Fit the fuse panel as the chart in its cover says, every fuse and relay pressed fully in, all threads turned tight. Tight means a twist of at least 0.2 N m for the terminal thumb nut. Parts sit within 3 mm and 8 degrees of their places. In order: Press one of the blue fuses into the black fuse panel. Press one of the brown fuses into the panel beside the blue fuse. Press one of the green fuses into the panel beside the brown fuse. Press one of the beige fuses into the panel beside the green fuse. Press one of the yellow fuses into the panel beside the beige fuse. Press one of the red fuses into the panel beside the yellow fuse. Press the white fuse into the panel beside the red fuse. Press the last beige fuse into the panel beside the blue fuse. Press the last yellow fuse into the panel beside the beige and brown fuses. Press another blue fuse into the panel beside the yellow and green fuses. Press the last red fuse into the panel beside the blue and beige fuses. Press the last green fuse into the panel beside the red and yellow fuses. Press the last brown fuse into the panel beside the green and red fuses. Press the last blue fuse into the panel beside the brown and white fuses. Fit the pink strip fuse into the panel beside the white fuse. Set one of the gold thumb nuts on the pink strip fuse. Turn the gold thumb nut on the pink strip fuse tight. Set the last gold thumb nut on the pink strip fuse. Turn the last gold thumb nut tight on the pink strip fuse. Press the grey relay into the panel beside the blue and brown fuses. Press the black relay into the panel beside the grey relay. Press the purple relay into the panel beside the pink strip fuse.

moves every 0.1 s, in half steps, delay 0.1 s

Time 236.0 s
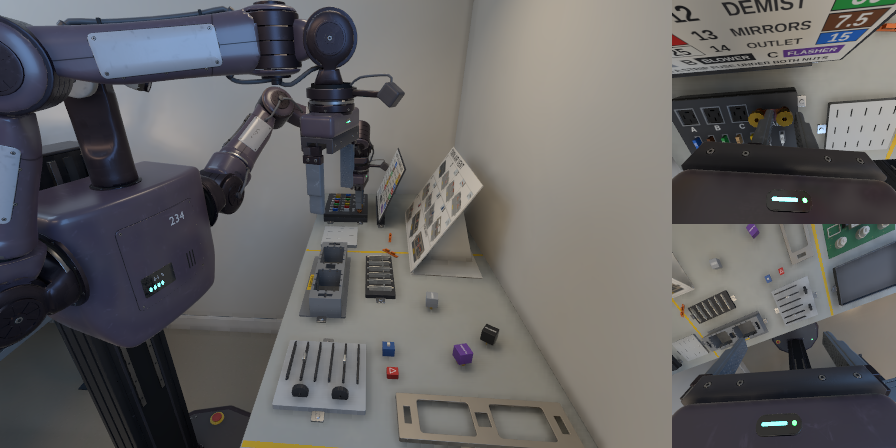C526 R498551370500600500463500407110e412502344 L520623535501600500475500403030e455530494

hold
hold
L499498499500518500500e514496489
L499498499500550500500
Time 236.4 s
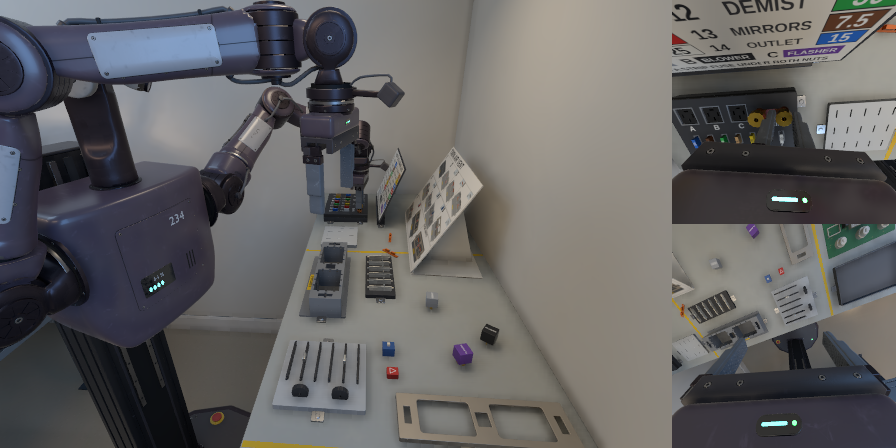C526 R498551370500600500462500407110e412502344 L520623535501600500476500403024e455530494

L497498500500578500500
L497498500500594500500
L497498500500602500500
L499498499500604500500
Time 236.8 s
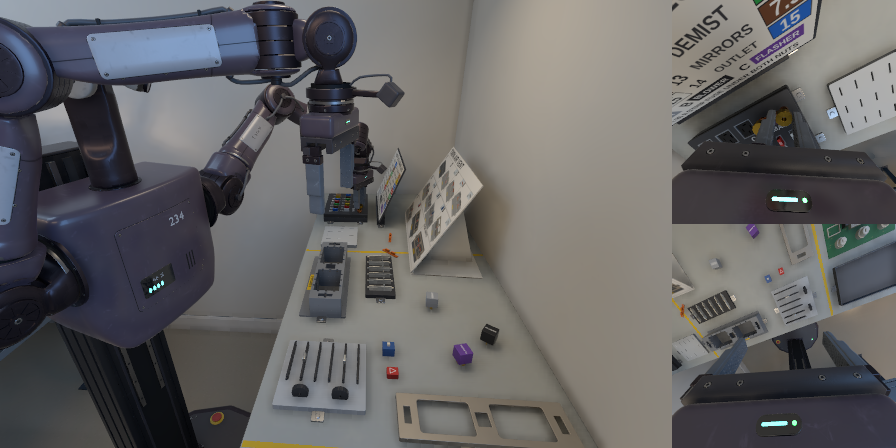C526 R498551370500600500463500407110e412502344 L520623535501600500430500429024e457527490

L499498499500604500500
L499498499500604500500
L497498500500606500500
L497498500500604500500
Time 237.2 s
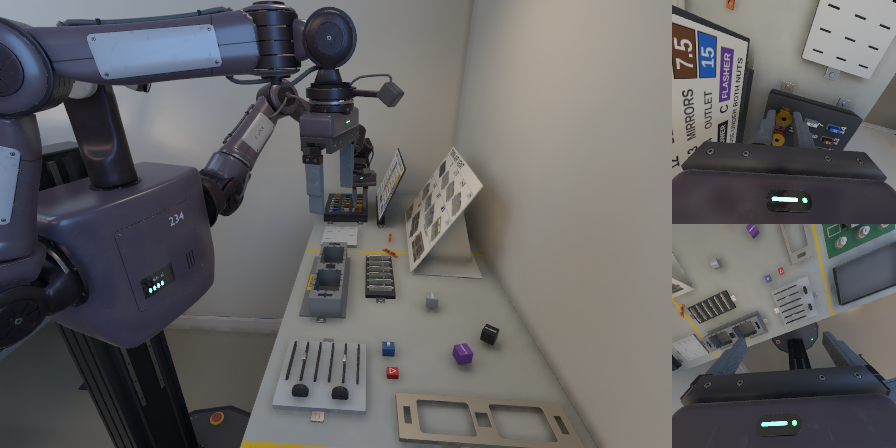C526 R498551370500600500463500407110e412502344 L520623535500600499400500500024e460524485

L497498500501604499500
L497498500501604499500e527496473
L499498499501604499500
L499498499500604500500
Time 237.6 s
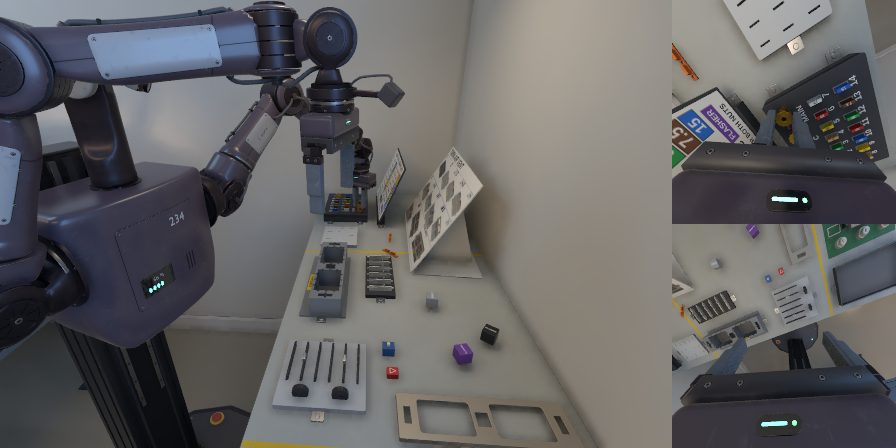C526 R498551370500600500462500407110e412502344 L520623535500600499430500571024e464522480

L497496500500604500500
L497496500501604499500
L497496500501604499500
L497496500500604500500
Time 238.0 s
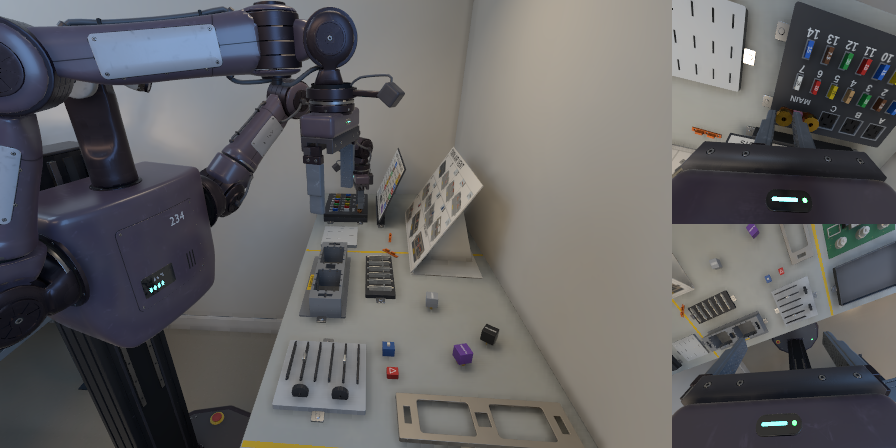C526 R498551370500600500462500407110e412502344 L520623535500600500502500600024e469522476

L497496500500604500500
L497496500500604500500
L497496500500604500500
L497496500500604500500
